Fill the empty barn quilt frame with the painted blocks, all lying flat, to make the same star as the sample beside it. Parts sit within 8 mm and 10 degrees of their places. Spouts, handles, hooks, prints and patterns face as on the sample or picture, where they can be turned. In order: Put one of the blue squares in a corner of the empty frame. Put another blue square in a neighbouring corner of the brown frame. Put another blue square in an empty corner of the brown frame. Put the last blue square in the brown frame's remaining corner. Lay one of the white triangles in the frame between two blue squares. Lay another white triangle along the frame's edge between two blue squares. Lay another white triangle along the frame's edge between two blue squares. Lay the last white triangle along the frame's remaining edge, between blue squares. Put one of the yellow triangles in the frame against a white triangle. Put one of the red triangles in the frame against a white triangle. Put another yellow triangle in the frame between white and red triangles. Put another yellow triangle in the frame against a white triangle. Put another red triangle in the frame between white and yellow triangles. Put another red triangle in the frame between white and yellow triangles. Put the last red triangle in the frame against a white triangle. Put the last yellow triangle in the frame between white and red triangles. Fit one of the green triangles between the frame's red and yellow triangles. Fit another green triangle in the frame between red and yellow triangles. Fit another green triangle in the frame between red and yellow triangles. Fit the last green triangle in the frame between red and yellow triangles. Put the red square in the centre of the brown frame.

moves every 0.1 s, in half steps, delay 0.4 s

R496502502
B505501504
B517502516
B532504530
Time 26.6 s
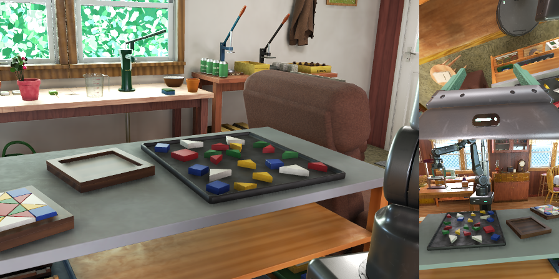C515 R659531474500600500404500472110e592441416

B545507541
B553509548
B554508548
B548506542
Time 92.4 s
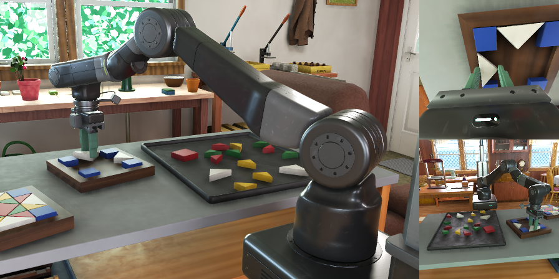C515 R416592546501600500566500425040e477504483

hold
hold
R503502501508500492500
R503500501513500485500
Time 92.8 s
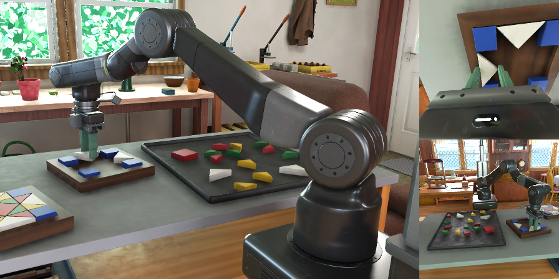C515 R416592546500600500566500425040e477503483

R502498499515498485500
R502498499512500488500
hold
hold
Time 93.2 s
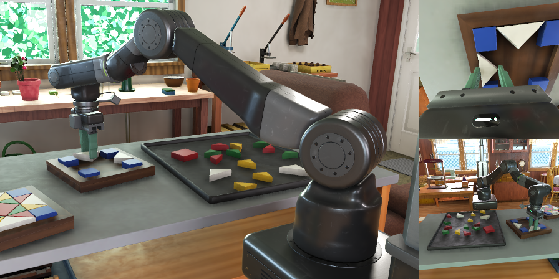C515 R416593546503600502565500424040e476504482

hold
R502498499500498500510
R502498499502498499505
hold
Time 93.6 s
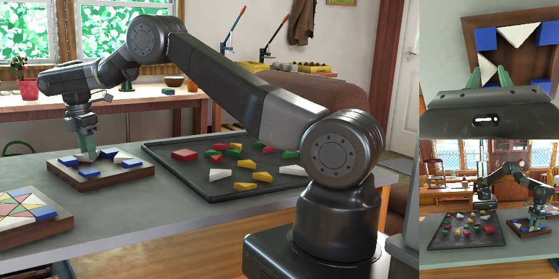C515 R416593546512599510565500424040e473507480

hold
hold
hold
R504492498
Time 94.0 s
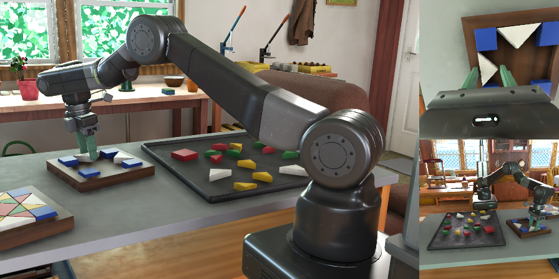C515 R415593546512599511566500425050e473507480

R504482498
R516472497498500501500
R534468494
R556472488499500503508
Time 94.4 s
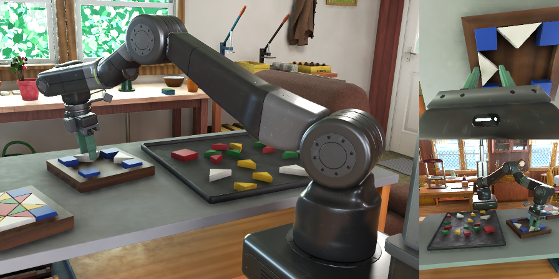C515 R415593546512599511566500425045e473507480

R576480484497500503500
R590488482497500503500
R599494481497500503500
R600498478497500503500
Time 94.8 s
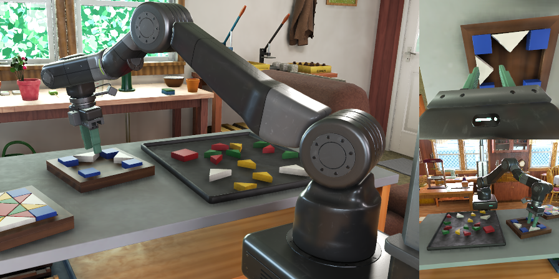C515 R420587545511599510566500425045e476501479

R602498479497500503500
R602498479496498502500
R602498479496500502500
R602498479497500503500
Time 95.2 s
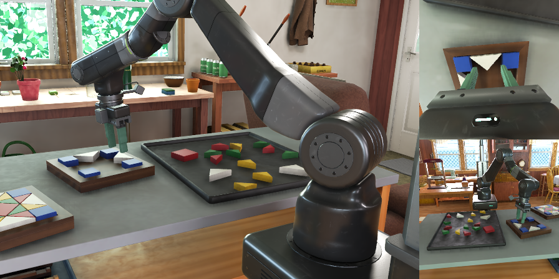C515 R440585541508599508566500425053e487483477

R601498477497500503500
R601498477496500502500
R602498479496498502500
R600498480497498503500
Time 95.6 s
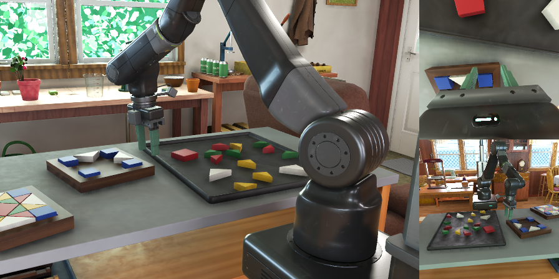C515 R462586536506600506566500425053e500470475

R600500480497500503500
R593506478496500502500
R578510483496500502500
R555514487497500503500
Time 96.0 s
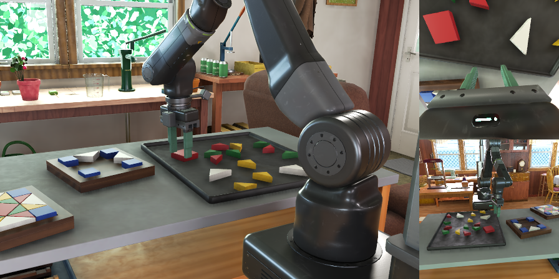C515 R484586532503600503567500426053e512462473

R534518492
R515516495
R505508496498500501500
R501502497
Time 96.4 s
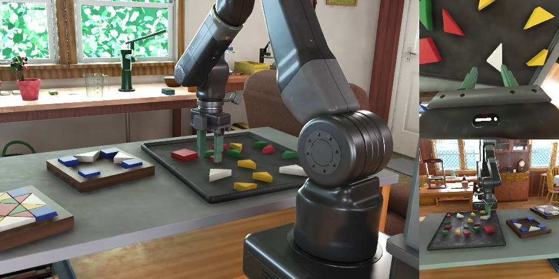C515 R503587528501600501567500426053e522457473

hold
hold
hold
hold
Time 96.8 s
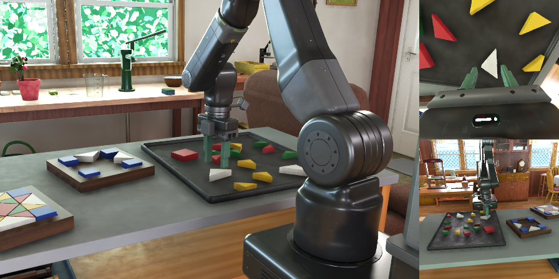C515 R506590527499600500567500426053e523457475

hold
R499498498
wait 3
R501512497
R501524497
R501526497
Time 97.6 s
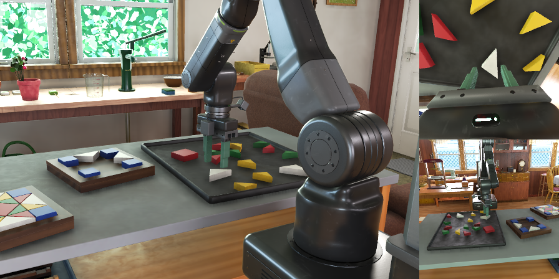C515 R506590527500600500567500426053e523457475

R500520500
hold
hold
R502498499502500499483
hold
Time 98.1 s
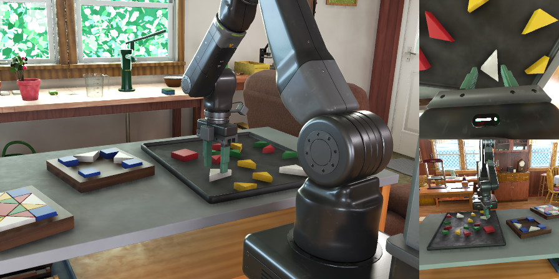C515 R506594527500600500567500426053e521459477

hold
hold
hold
hold
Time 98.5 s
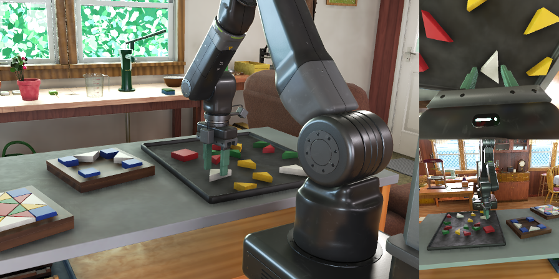C515 R506596527500600500567500426053e521460478

hold
R501498497500500500495
hold
hold
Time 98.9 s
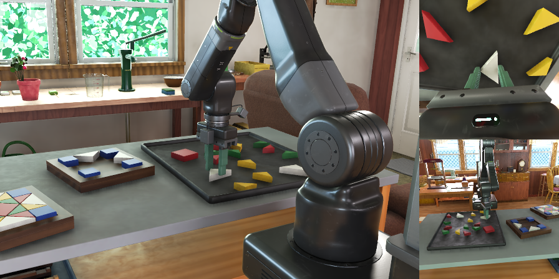C515 R506596527500600500567500426040e521460478

R500488500
R499474498
R495458498
R486450498
R459452496
R431462493
R416478493
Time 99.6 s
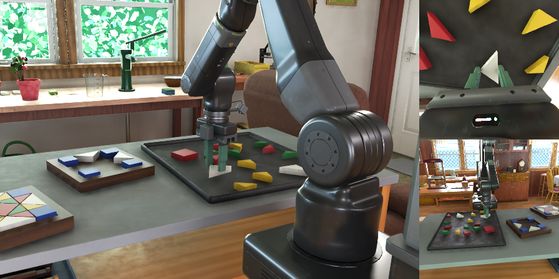C515 R505592527500600500567500426040e522459477

R414490492
R412496493
R411498491
R411500491499502503500
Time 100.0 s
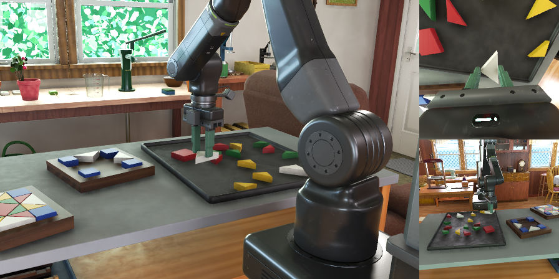C515 R494583527500600500567500426040e521456470

R412500493
R412498493
R412498493500500500500
R412500493
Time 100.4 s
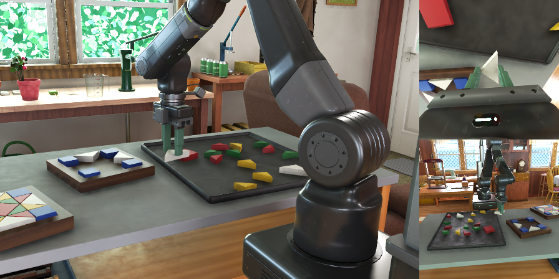C515 R474582525500600500567500426040e512459469

R416502493
R425506494501502502500
R436510493
R456514495
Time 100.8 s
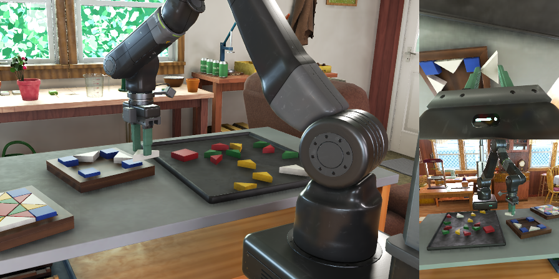C515 R454582524500600500566499425040e502465469

R478514499
R491508500
R499502498
hold
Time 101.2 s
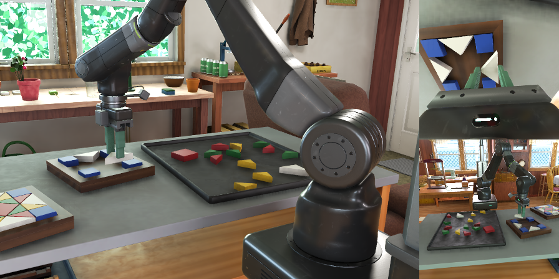C515 R438584522500600500566500425040e493472468

hold
hold
hold
hold
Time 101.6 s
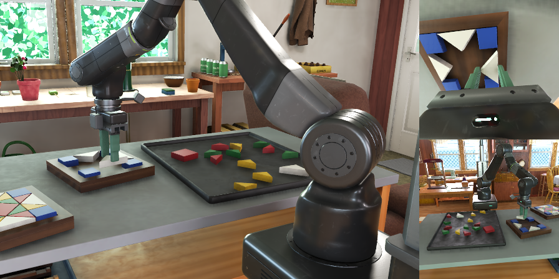C515 R436586522500600500566500425040e490474469

R504498500
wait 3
R502504499
R502512499
R503520501
R503522501
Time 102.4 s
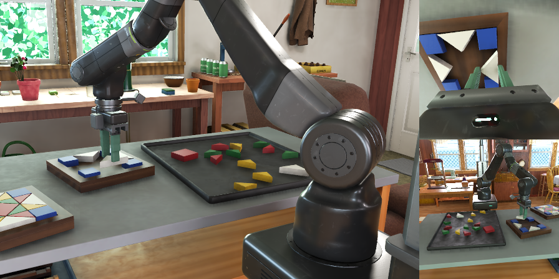C515 R436586522500600500566500425040e490474469

R504518498
R505510496
R505504496
R504502498
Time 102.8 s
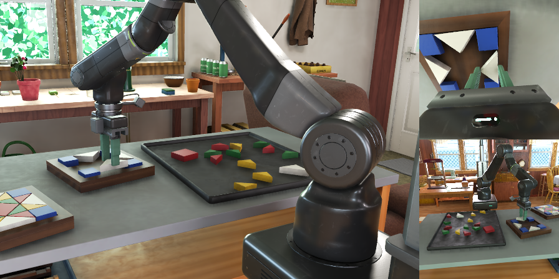C515 R436590523500600500566500425040e489476470

R502500499
hold
hold
hold
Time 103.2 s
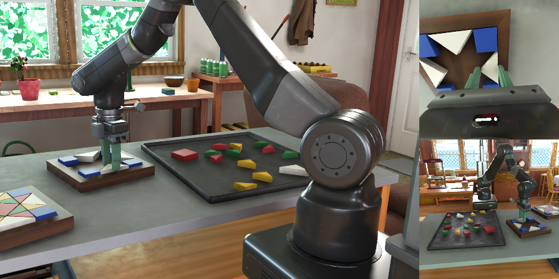C515 R436592522500600500566500425040e488477470

hold
R502498499500500500510
R502498499500500500505
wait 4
R504492498
R504482500
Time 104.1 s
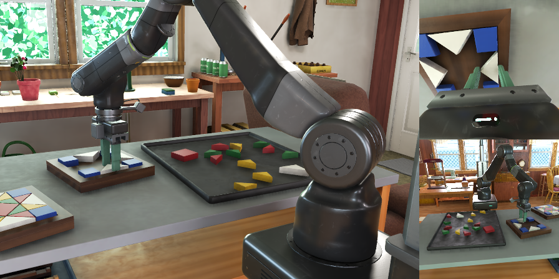C515 R436593522500600500566500425045e488477470

R516472502500504500500
R535470504500508500500
R557474505500514500508
R577482510500520500500
R591490512500522500500
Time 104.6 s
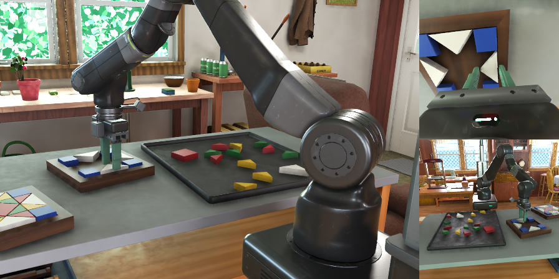C515 R437591522500600500566500425045e489476470

R600496513500522500500
R604498513500520500500
R604498513500522500500
R604498513500522500500
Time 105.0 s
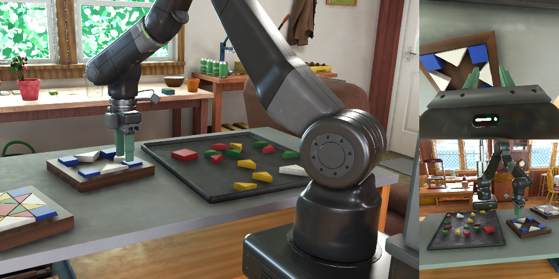C515 R448586524500600500558500418045e496470469

R604498513499522498500
R602498512499522498500
R602500512502522499500
R604500513502522499500
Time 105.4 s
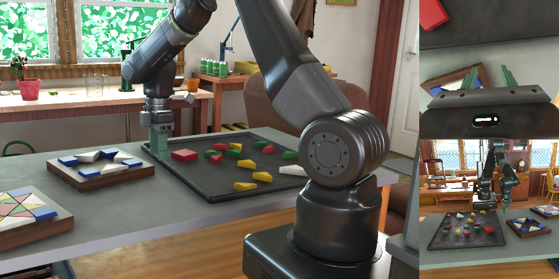C515 R470586527499600500543500410053e508463471

R604498513500520500500
R602498512499520498500
R602498512499522498500
R602498514500522500500
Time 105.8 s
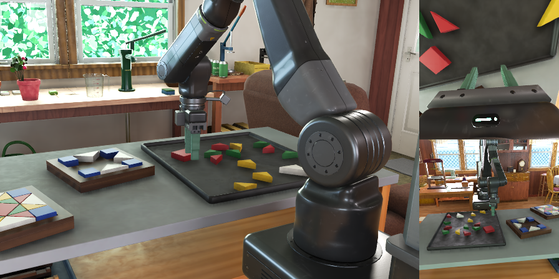C515 R492586530499600500527500404053e519458473

R602500514500522500500
R602500512501522497500
R602498512501522497500
R602498512500522500500
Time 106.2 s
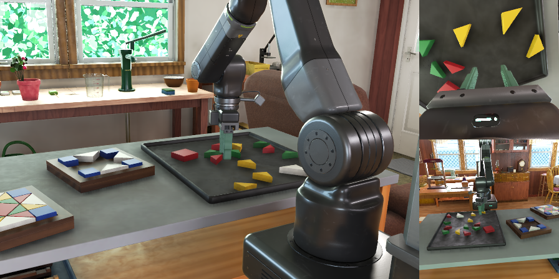C515 R515585533500600500511500401053e529456476

R602500512500522500500
R593506512502522499500
R578510509501520497500
R555514506499520498500
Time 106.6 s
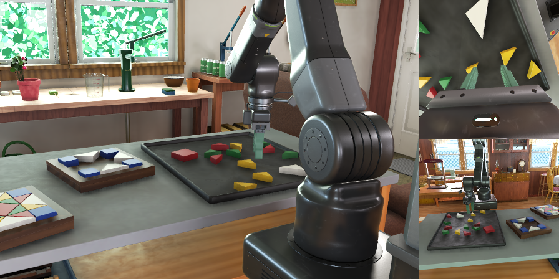C515 R537586537500600500494500400053e540455479

R531518501500518500500
R514516498502512499500
R505508498
R499502498499502498500
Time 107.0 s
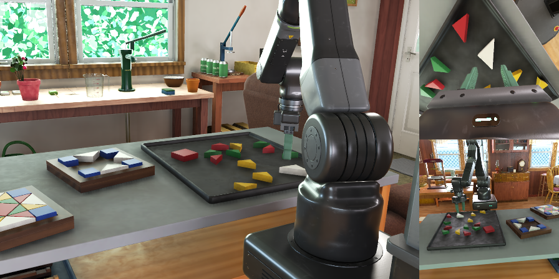C515 R558587539499600500478500402053e550455483

hold
R499498498500500500500
hold
hold
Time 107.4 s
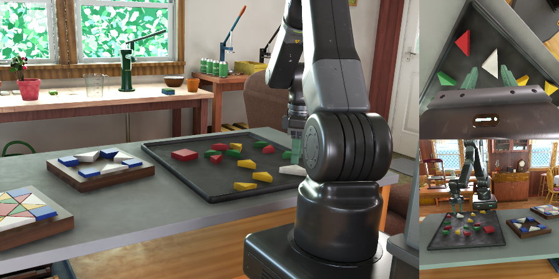C515 R562590540500600500469500405053e552457486

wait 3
R497500497
hold
R498498496
hold
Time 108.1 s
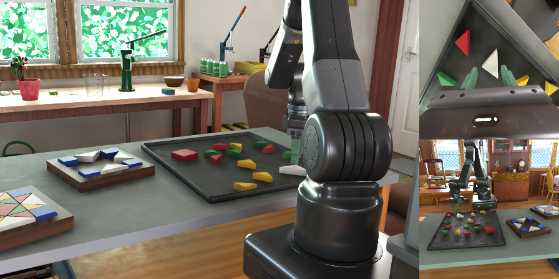C515 R562590540500600500468500405053e552457486

hold
R501512497
R501524497
R499524498
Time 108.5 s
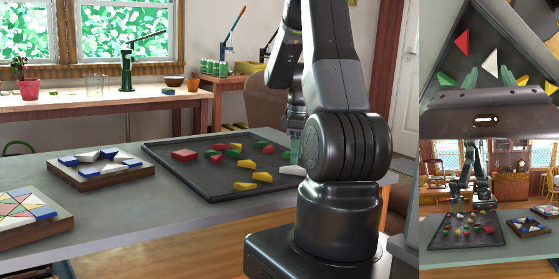C515 R562590540500600500468500405053e551457486

R499518498
R498510496
hold
hold
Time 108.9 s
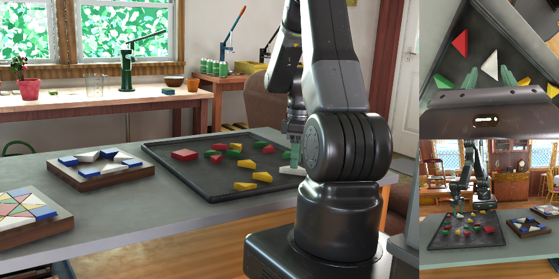C515 R562594540500600500468500405053e551459488

R501498497500500500483
hold
hold
hold
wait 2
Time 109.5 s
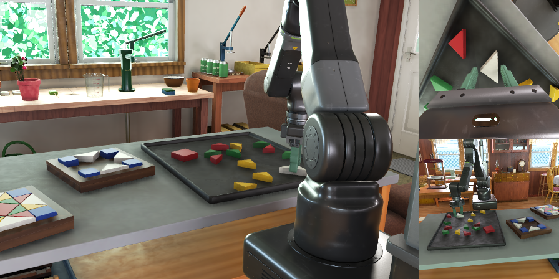C515 R562596540500600500468500405053e551460490

hold
R499498498502500499495
hold
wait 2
R501488497
